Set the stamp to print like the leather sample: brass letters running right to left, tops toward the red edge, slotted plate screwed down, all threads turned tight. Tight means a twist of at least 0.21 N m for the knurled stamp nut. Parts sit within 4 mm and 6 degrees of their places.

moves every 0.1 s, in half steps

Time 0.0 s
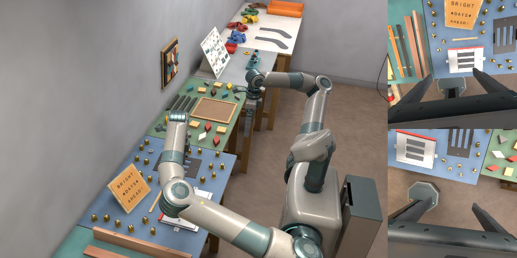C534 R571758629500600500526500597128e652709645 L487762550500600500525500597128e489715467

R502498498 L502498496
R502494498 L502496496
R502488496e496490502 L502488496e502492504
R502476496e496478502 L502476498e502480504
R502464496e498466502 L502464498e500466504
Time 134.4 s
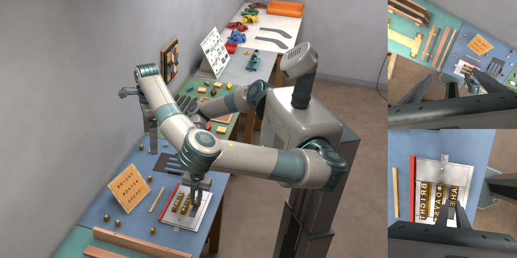C534 R509830571500600500595500468019e514753654 L463705527500600500475500597128e505658456

hold
hold
R502498498
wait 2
R502498498500500500513
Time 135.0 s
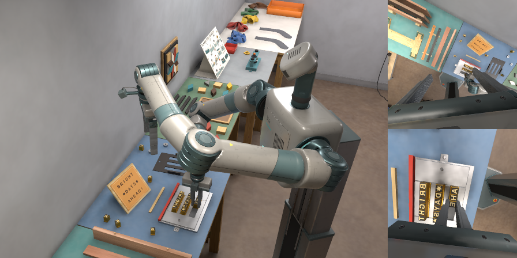C534 R509831571500600500595500468019e515753654 L463705527500600500475500597128e505658456

hold
hold
hold
R502488498
R502472498
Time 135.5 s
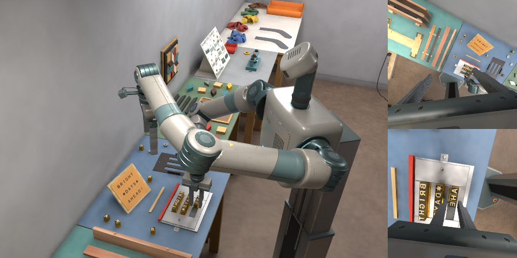C534 R509831571500600500595500468032e515753654 L463705527500600500475500597128e505658456

R500458498
R496456498500502500500
R483464489498510500500
R461474479498520500500
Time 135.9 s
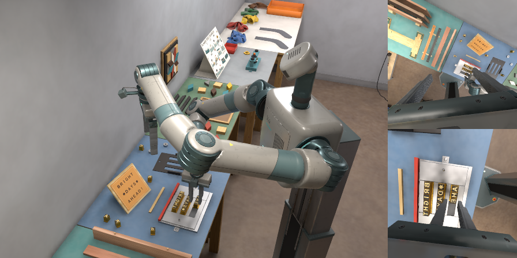C534 R508824570500600500594500466032e513751655 L463705527500600500475500597128e505658456

R432482464498534502504
R403488452498546502500
R380492440498556504500
R366494437496564504500
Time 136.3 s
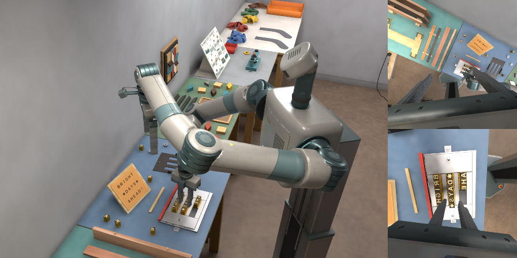C534 R493822563500600499583500444036e508753647 L463705527500600500475500597128e505658456

R358494439496568504500e453512423
R353496443496570506500e453508421
R351498448498570506500e455506417
R351500454498570506500
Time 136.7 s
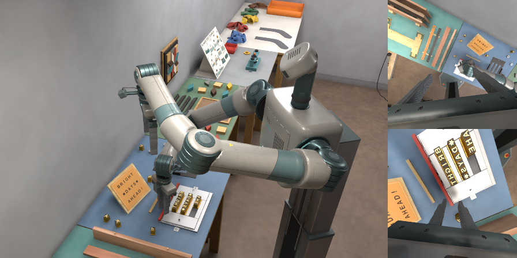C534 R468822553497600497554499416036e500755634 L463705527500600500475500597128e505658456

R348502464499570508500
R345504472499570508500
R343508484499570508500
R342508494499570508500
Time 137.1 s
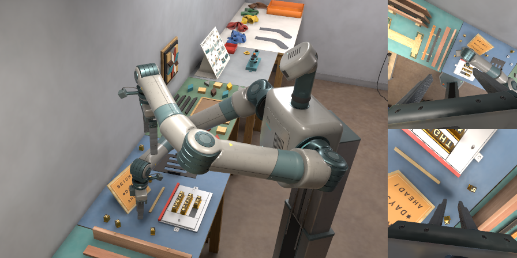C534 R442823547494600499516500401036e494754619 L463705527500600500475500597128e505658456

R345512508501568508500
R353512519501566508500
R368512526501558508500
R392510527501546508500
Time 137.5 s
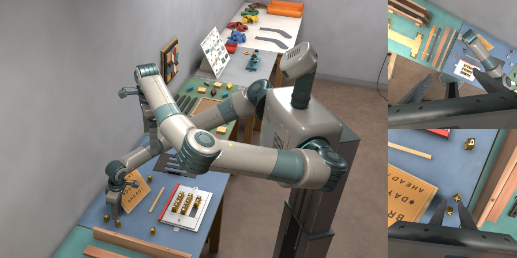C534 R416825549492600502477500403036e487750603 L463705527500600500475500597128e505658456

R424506523504532506500
R455502517504520506500
R479498509
R494498506
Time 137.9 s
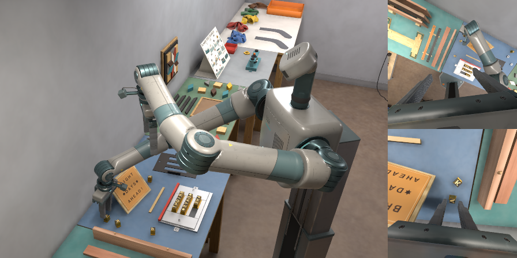C534 R405827552490599505462500408036e483746595 L463705527500600500475500597128e505658456

hold
hold
hold
R502498498500500500500
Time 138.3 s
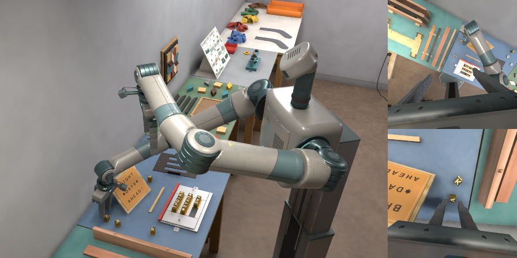C534 R405827552489599505462500408036e483746595 L463705527500600500475500597128e505658456

hold
hold
R504510498
R506526500
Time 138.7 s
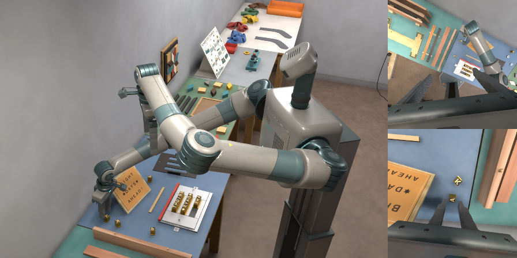C534 R405828552489599505462500408036e483746595 L463705527500600500475500597128e505658456

R506536500
R504536498
R504522498
R504510498500500500464
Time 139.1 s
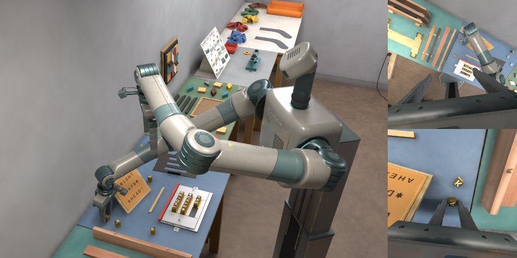C534 R405834552489599505462500408036e484747592 L463705527500600500475500597128e505658456

hold
hold
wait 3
R504494500
R504476500
